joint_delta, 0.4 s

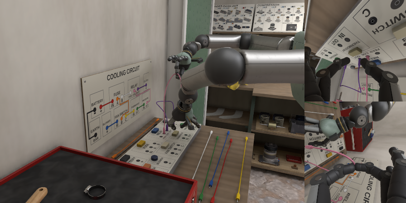R joints 97 53 -95 96 -29 39 75, 612 -78 336, 10 91 -41, 6 41 91, 0, tips 0 -9 128, 23 78 145, 0 5 131, -23 78 145. L joints 93 29 -110 99 -36 -4 14, 583 -23 96, 24 -51 -83, 83 55 -9, 21, tips 0 20 145, 23 -93 136, 0 -19 147, -23 -94 136. Torso joints 727. Base. Camera 381 1023 544, 29 -91 -29, -95 -30 1

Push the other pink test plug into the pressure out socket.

R498499499500501499499500t500506496i500501500m500489492r500500500 L521499536610429386677502t500502500i500491493m500500500r500492493 B500500500
